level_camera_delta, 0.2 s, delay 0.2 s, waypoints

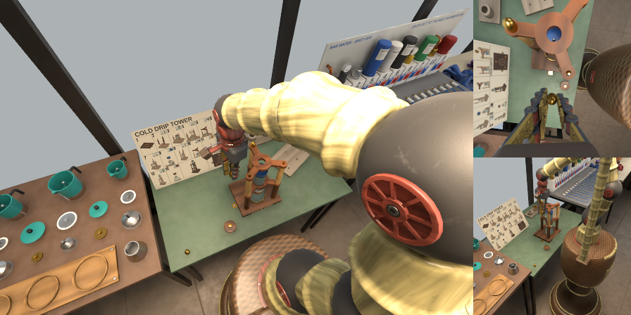R -14 634 384, -1 100 0, 55 1 -83, 18. Base. Head -23 55. Camera 961, 0 82 57, 100 0 0

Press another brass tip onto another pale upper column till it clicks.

R562480498500494499482 B501499500
